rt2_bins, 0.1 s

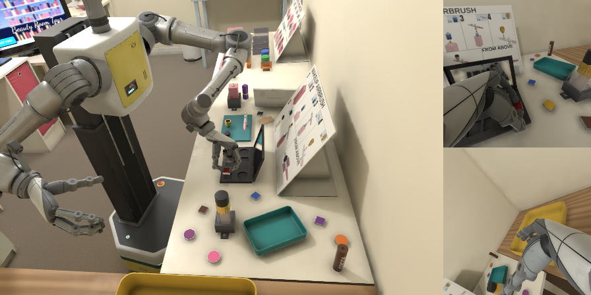R 348 -550 284, 78 55 -30, 52 -84 -17, 104, tips 9 -10 133, 25 112 135, 7 113 135, -11 113 131. L 515 -169 42, 12 -49 -86, -98 -21 -1, 9, tips 17 -33 122, 18 -68 124, 7 -48 72, -11 -45 64. Base. Camera 803 -876 778, -30 71 -64, 95 30 -10

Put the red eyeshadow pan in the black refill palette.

0 128 128 128 128 128 128 0 128 128 128 128 128 128 128 128 128 128 128 128 128 128 125 128 128 129 255 128 128 128 128 128 128 128 128 128 128 128 128 128 128 128
